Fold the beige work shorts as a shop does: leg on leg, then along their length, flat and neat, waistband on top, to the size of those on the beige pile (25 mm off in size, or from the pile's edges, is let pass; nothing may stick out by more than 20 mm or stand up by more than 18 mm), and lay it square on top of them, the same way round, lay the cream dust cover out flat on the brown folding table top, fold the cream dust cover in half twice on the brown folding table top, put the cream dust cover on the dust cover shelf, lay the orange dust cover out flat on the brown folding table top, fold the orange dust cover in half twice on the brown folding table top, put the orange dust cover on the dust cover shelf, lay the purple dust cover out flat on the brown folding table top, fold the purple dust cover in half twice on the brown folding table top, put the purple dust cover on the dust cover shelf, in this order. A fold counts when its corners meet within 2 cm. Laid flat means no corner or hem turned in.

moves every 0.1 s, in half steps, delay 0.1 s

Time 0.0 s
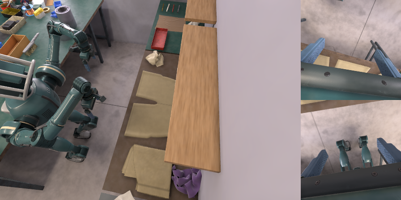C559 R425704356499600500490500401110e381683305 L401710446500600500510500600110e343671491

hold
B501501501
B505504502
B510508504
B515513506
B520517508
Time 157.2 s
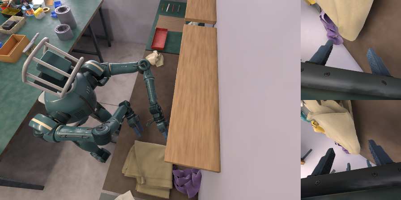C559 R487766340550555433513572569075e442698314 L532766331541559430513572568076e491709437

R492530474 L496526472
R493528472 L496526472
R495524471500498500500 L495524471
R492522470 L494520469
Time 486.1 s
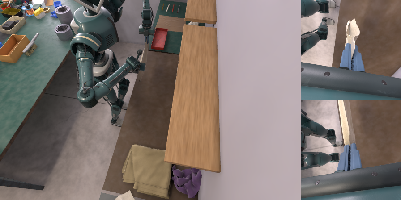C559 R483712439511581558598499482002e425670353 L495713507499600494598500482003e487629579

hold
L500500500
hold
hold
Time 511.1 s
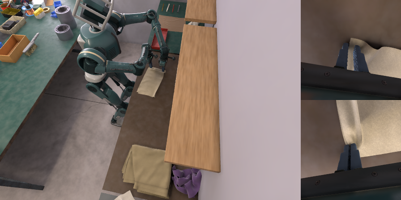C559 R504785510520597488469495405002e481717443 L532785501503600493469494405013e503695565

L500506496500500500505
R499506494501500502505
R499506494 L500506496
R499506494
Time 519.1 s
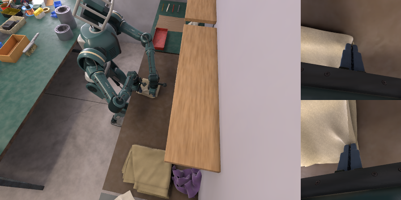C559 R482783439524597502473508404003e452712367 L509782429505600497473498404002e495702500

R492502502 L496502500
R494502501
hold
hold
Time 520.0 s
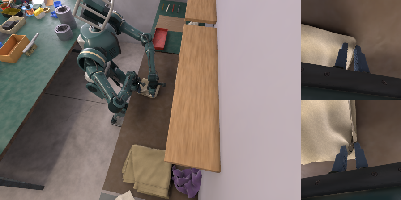C559 R481783440523597502473508404027e452713367 L509783429505600497474498403023e495702501

hold
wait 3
L501500502
hold
L499498503
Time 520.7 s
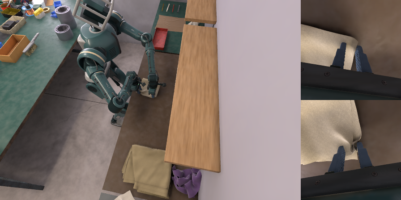C559 R481783440523597502473508404028e452713367 L509783429505600497474498403022e495702501

hold
L500500500
hold
hold
R498500492 L500500496
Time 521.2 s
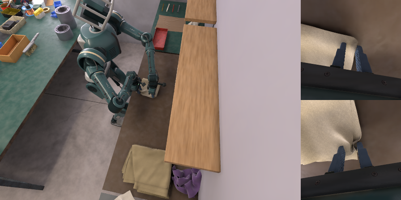C559 R481783440523597502473508404028e452713367 L509783429505600497474498403022e495702501

R494500482 L497500490
R490500471e476486482 L495498487
R489500465e467482475 L495496484497502502500
R492492470e470484480 L497488488484502505500
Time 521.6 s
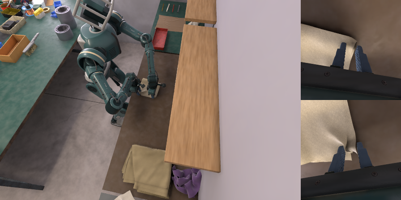C559 R479783434523597502473509404028e447710363 L508782427504600496473497404022e494702499

R493486481e479484484 L498478492474502508500
R493480492 L503466498476502507500e529480543
R493476500 L505460501484502505500
R493474504 L508460509
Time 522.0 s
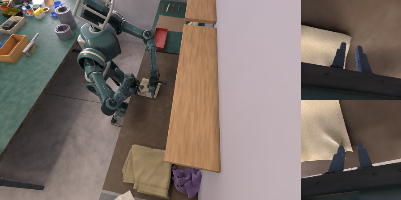C559 R478779432523597502473509404028e444707360 L508776426500598480472481406022e499698508

R493474508 L510464517497500502500
R494474513 L514468520
R492474514 L514470520
R493476511 L513470518
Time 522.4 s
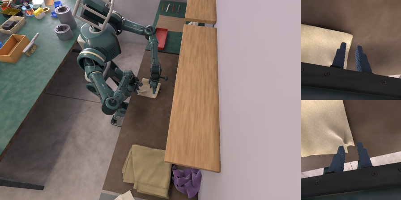C559 R476773434523597502473508404028e445706361 L511768430499598478472479406022e502694514

R494480510 L512476516
R495486507 L508482514
R497490506 L506488510
L503494505
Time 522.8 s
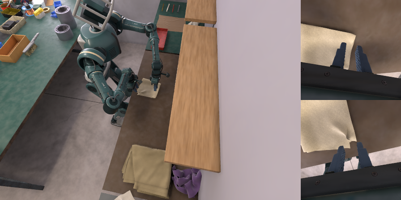C559 R475769436523597502473508404028e447705362 L513764433499598478472479406022e503692517

hold
hold
R501504502497506499472
R501510506497512499500
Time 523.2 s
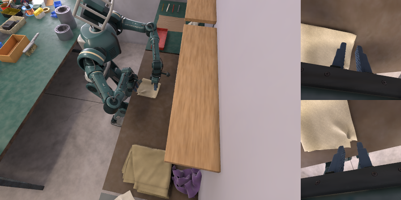C559 R475769436524597501471508405026e448705362 L513764433499598478472479406022e503692517

R503516512497518499500
R502520515495522499500
R502522515495524499500
R501520513495524499500
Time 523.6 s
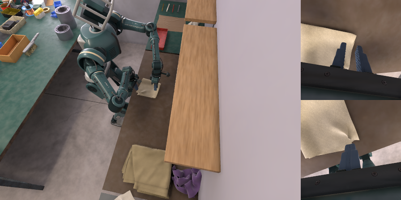C559 R475774439524597494457505410000e454711368 L513764433499598478472479406022e503692517

R500518512495524499500e529522530
R500516512495524499500e528518528
R501516509495524499500
R501516506495524499500
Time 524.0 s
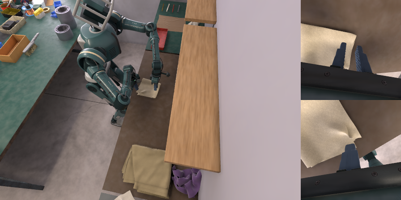C559 R475777441523596486441502419000e460716375 L513764433499598478472479406022e503692517

R499514503495524499500
R498514501495522499500
R498516501496514498500
R500520500497508499500
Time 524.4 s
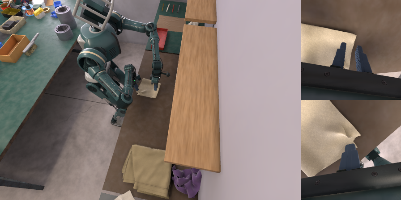C559 R475781442522595479429500429000e462720379 L513764433499598478472479406022e503692517

R500520500
R500516500
R500508500
hold
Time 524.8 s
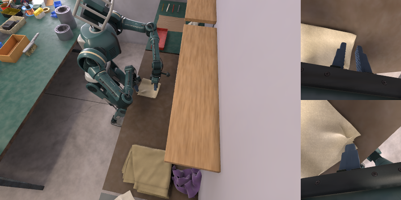C559 R475784442521595478428500430000e461722380 L513764433499598478472479406022e503692517

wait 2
R500502500
hold
R500502500
R500502500
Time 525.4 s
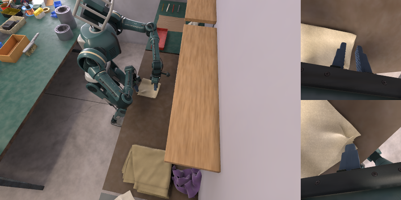C559 R475784442521595478428500430000e461722380 L513764433499598478472479406022e503692517

hold
hold
hold
R501500497
R504502495
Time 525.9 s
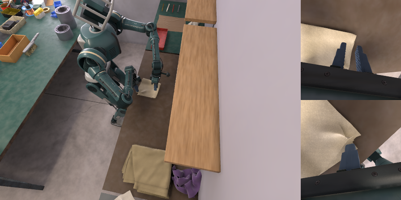C559 R475785441521595478428500430000e461722379 L513764433499598478472479406022e503692517

R506502494
R506502494
R508502493
R507502492
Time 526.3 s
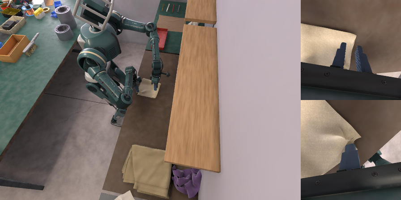C559 R476785440521595478428500430000e460721378 L513764433499598478472479406022e503692517

R507502492
R507502492
R507502492
R507502492
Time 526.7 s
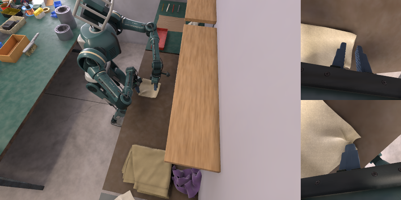C559 R478785439521595478428500430000e460721377 L513764433499598478472479406022e503692517

R507502492
R505502493
R505502493
R507502492
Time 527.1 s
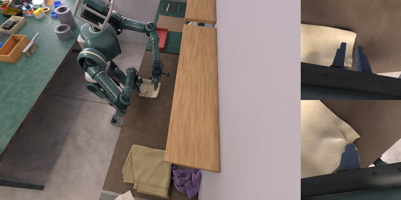C559 R479785438521595478428500430000e459720376 L513764433499598478472479406022e503692517

hold
hold
hold
R500494500
R500484500
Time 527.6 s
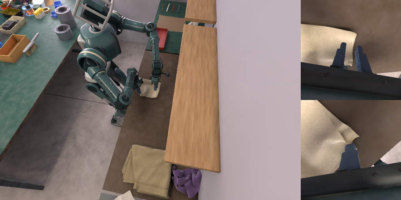C559 R480784437521595478428500430000e459719376 L513764433499598478472479406022e503692517

R502474499
R502466499
R500462500
R500462500
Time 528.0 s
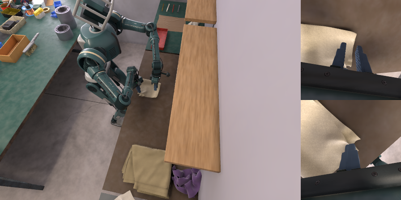C559 R480778437521595478428500430000e459717375 L513764433499598478472479406022e503692517

R500466500
R500470500
R500478500
R500486500500498500500
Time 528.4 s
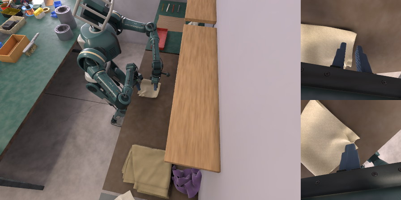C559 R480771437521595478428500430000e460714374 L513764433499598478472479406022e503692517

R500492500
hold
hold
hold
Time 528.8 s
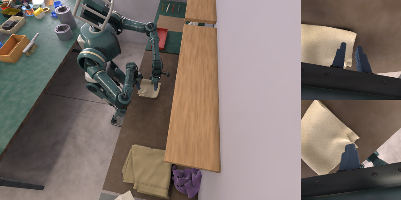C559 R480770437521595478429500430000e460714374 L513764433499598478472479406022e503692517

R502504496503498501500
R505510493508492502500
R507514489513488502500e469486470
R507516489514484501500
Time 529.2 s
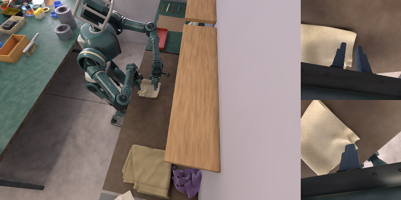C559 R481772435521596484433503426000e456712370 L513764433499598478472479406022e503692517

R509518488514482501500
R509518488517482502500
R508516491517484502500
R507516492517484502500
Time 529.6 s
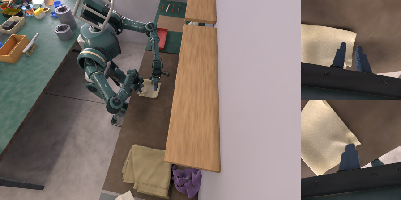C559 R483775433521598499443511419000e447710363 L513764433499598478472479406022e503692517

R506514494515482503500
R504514495515482503500
R502512499517482502500
R500512500517484502500
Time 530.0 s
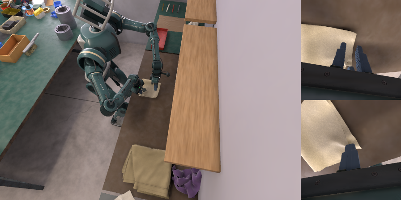C559 R484778432518597513454521414000e440709359 L513764433499598478472479406022e503692517

R500518500510490501500
R500526500
R501524502
R500516500
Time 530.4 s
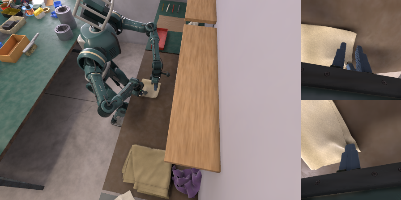C559 R484783432517597518458524413000e438710359 L513764433499598478472479406022e503692517

hold
R500502500
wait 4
R500502500
hold
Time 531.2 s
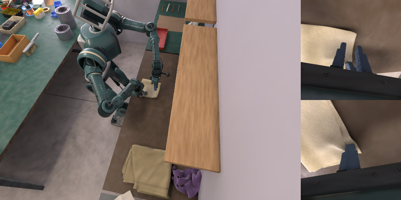C559 R484784432517597518458524413000e438711359 L513764433499598478472479406022e503692517

hold
R500502500
hold
hold
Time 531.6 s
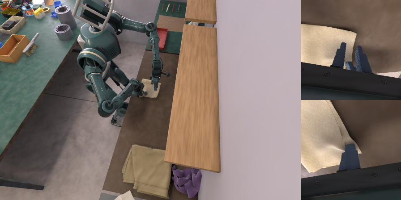C559 R484784432517597518458524413000e438711359 L513764433499598478472479406022e503692517

hold
R498500501
R496500505
R495502507
R495502507
R495502507
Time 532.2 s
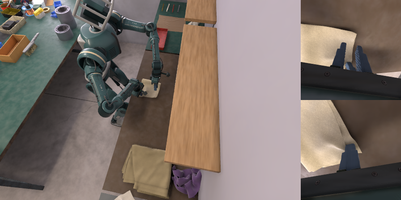C559 R483785433517597518458524413000e439712359 L513764433499598478472479406022e503692517

R496502509
R496502509
R495502507
R495502507
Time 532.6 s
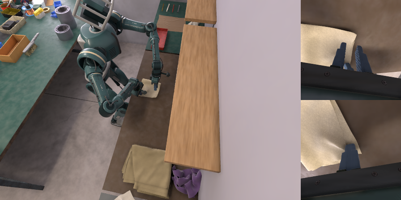C559 R482785435517597518458524413000e440712360 L513764433499598478472479406022e503692517

R495502507
R495502507
R496502509
R496502509
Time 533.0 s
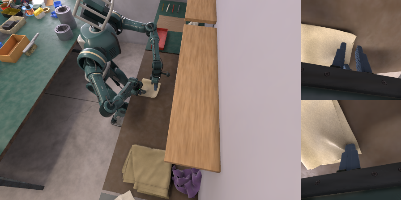C559 R481785436517597518458524413000e440713361 L513764433499598478472479406022e503692517

R495502507
R495502507
R494502510
R495502507
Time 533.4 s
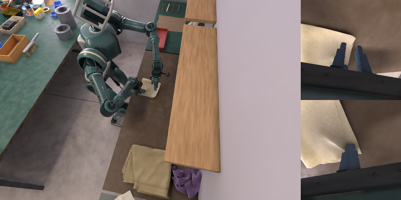C559 R480785438517597518458524413000e441714361 L513764433499598478472479406022e503692517

R498502504
hold
hold
R500492500
R500482500
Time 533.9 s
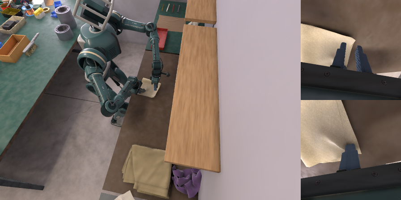C559 R480785439517597518458524413000e441714361 L513764433499598478472479406022e503692517

R500472500
R500464500
R502458499
R500460500
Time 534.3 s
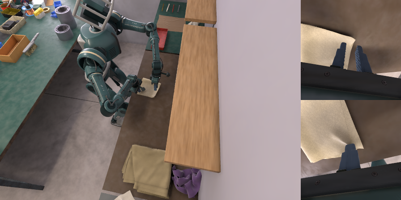C559 R480778439517597518458524413000e441711360 L513764433499598478472479406022e503692517

R500462500
R500468500
R500476500
R500484500
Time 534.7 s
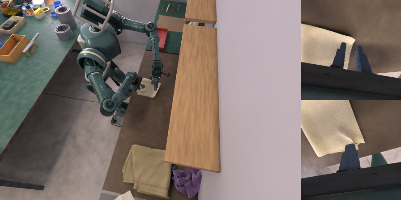C559 R480770439517597518458524413000e441708360 L513764433499598478472479406022e503692517

R500492500
hold
hold
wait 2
Re503490501 Le498496497
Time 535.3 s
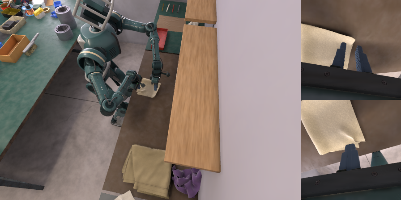C559 R480769439517597518458524413000e441708360 L513764433499598478472479406022e503692517

R500502500e501486502 Le498492497
Re499486503 L500502500e497490495
Re499486503 Le497490495
Re499482503 Le497488495
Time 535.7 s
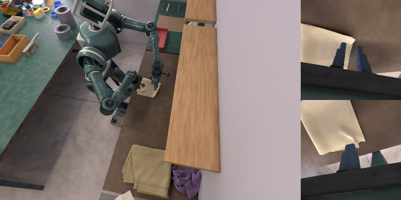C559 R480769439517597518458524413000e441705360 L513764433499598478472479406022e503690517

Re499480505 Le496486493
Re499478505 Le495484491
Re500476504 Le495484491
Re500478504 Le495484491
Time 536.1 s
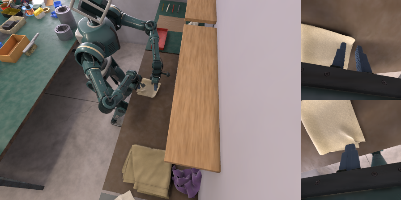C559 R480769439517597518458524413000e441700361 L513764433499598479472479406022e502686515

R502500499499500498500e499478505 Le493486492
R500500500e500476507 Le493484492
Re501478506 L500500500e493484492
Re500482504 Le493486492
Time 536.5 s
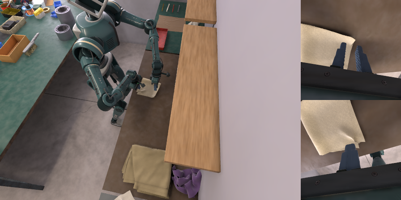C559 R480769439518597518458524413000e441695363 L513764433499598478473479406022e501683514

Re499484503 Le494490494
R500498500e499486503 L500498500e495492496
Re499490503 Le498494497
R500498500 L500498500
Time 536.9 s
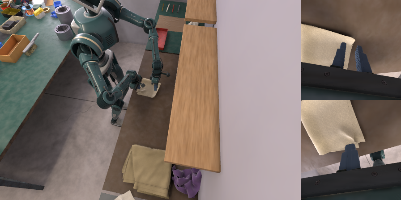C559 R480769439518597518458524413000e441692363 L513764433499598478472479406022e500681513

hold
hold
hold
R500502500499494498535
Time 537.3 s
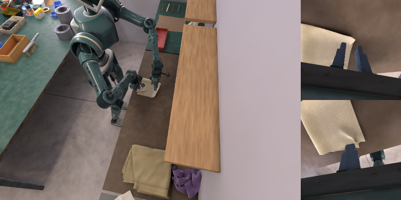C559 R480769439518597518458524413000e441692363 L513764433499598478472479406022e500681513

R501506502497486495500
R499508503493478492500
R498510504491474489500
R498510504490470487500
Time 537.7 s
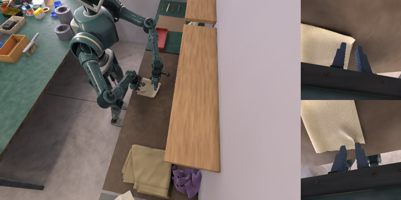C559 R480770439521596517473522406029e442693364 L513764433499598478472479406022e500681513

R498510504490470487500
R500510504491470489500
R500510504491470489500
R499510503490472487500
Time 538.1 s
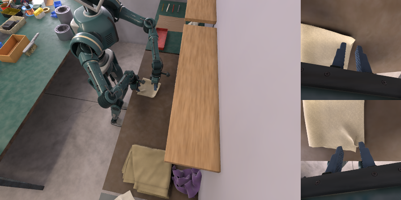C559 R479773440526595515497517401035e443693365 L513764433499598478472479406022e500681513

R499508503490472487500e506498503
R499508503491470489500e507494500
R501508502491470489500e505498501
R501508502491472489500e503500501
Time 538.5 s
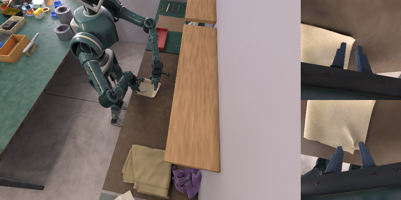C559 R479775441531594515520509402035e444693365 L513764433499598478472479406022e500681513

R501508502490472487500e503500501
R501510502493472488500
R501514502494476490500
R500520500494486494500
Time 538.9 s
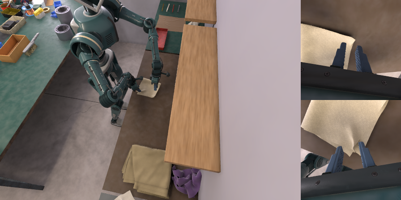C559 R479778441536592517541500409035e444694366 L513764433499598478472479406022e500681513

R499526503
R501524502
R500516500
R500508500
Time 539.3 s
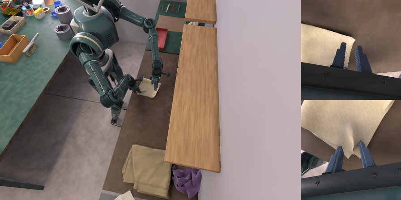C559 R479782441537592516542500409035e445696367 L513764433499598478472479406022e500681513

R500502500
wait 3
R500504500
R499508498
R499508498
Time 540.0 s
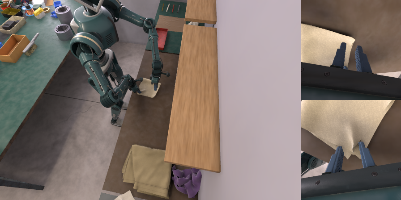C559 R479783441537592516542500409035e444697368 L513764433499598478472479406022e500681513

R499506498
R500504500
hold
hold
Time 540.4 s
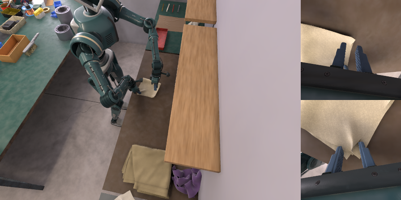C559 R479784441536592516542500409035e444697368 L513764433499598478472479406022e500681513

hold
R500502500
R500504500
R500504500
R500504500
hold
